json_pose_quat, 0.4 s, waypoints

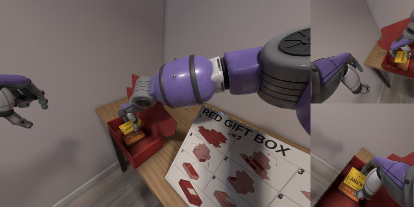R 535 148 116, 1 -2 -100, 69 73 0, 51, tips 15 12 125, 21 78 126, 4 78 125, -13 79 122. L 383 336 283, 14 2 -99, -97 -17 -14, 30, tips 15 -16 125, 15 -78 126, 6 -43 74, -10 -40 66. Base. Head 6 34. Camera 187 9 470, 82 8 -56, 10 -100 0
{"right": {"position": [0.535, 0.148, 0.116], "rotation": [0.009, 0.369, 0.929, -0.005], "gripper": 0.051, "thumb": [0.015, 0.012, 0.125], "index": [0.021, 0.078, 0.126], "middle": [0.004, 0.078, 0.125], "ring": [-0.013, 0.079, 0.122]}, "left": {"position": [0.383, 0.336, 0.283], "rotation": [0.053, -0.765, 0.640, -0.046], "gripper": 0.030, "thumb": [0.015, -0.016, 0.125], "index": [0.015, -0.078, 0.126], "middle": [0.006, -0.043, 0.074], "ring": [-0.010, -0.040, 0.066]}, "base": [0.000, 0.000, 0.000], "head": [0.099, 0.600]}

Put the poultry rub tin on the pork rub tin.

{"right": {"position": [0.537, 0.147, 0.058], "rotation": [0.012, 0.377, 0.926, -0.004], "gripper": 0.036, "thumb": [0.016, 0.040, 0.120], "index": [0.021, 0.064, 0.123], "middle": [0.004, 0.069, 0.123], "ring": [-0.012, 0.075, 0.121]}, "left": {"position": [0.383, 0.336, 0.284], "thumb": [0.015, -0.015, 0.124], "index": [0.015, -0.078, 0.125], "ring": [-0.010, -0.040, 0.065]}}
